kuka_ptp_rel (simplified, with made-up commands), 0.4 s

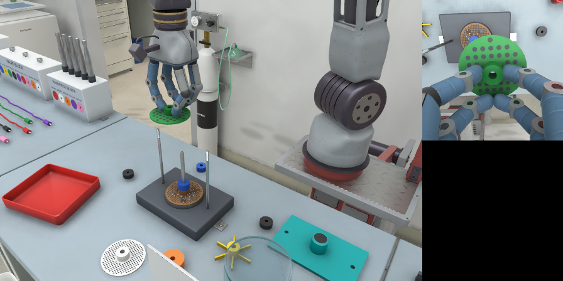R joints 31 5 109 0 66 58, 674 -224 229, 0 0 -100, 2 -100 0, 19, tips 19 -17 147, 18 18 147, -18 7 143, -18 -6 143. Torso joints 355. Base. Camera 1080 207 511, -65 -54 -53, -64 77 0

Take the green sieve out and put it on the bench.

PTP_REL {A1 9.90, A2 4.60, A3 -1.38, A4 -0.02, A5 -3.29, A6 -9.88}
GRIP(3.8)
SET_thumb({thumb_x 0.0, thumb_y -1.0, thumb_z 0.5})
SET_index({index_x 0.0, index_y -0.3, index_z 0.0})
SET_middle({middle_x 0.0, middle_y -0.1, middle_z -0.2})
SET_ring({ring_x 0.0, ring_y -0.3, ring_z 0.1})
